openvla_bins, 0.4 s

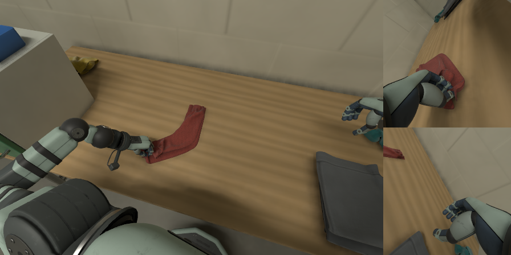R 440 -9 496, 0 59 81, 0 -81 59, 36, tips 13 15 104, 18 63 106, 3 63 105, -11 64 102. L -179 105 710, 0 57 82, -91 34 -24, 0, tips 14 -38 102, 19 -49 105, 4 -46 103, -10 -43 102. Base. Head 26 54. Camera 652, 0 -58 -81

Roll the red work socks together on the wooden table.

128 128 128 128 128 128 113 128 128 128 128 128 128 128 128 128 128 128 128 128 125 125 127 125 130 0 128 128 128 128 128 128 128 129 128 128 128 128 128 128 128 128 128
